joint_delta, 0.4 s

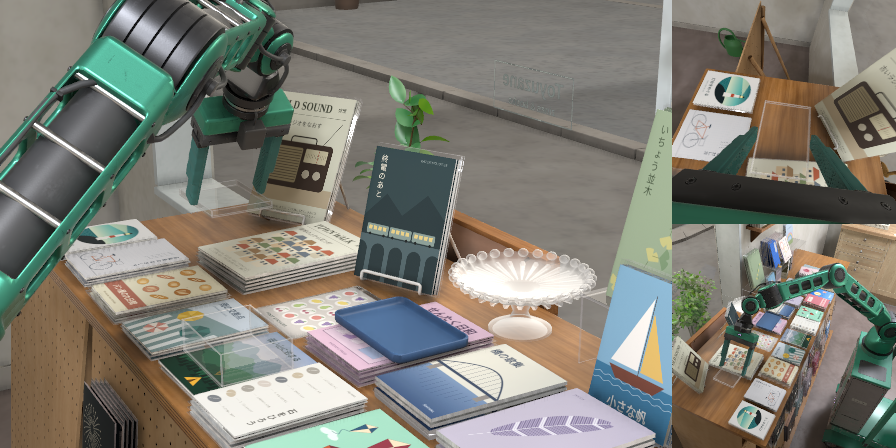R joints -20 51 45 61 19 51 117, 850 554 92, 1 53 -85, 100 -2 1, 93. Camera 255 -901 546, 45 84 -31, 88 -48 -2

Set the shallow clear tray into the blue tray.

R654441567665457461495495
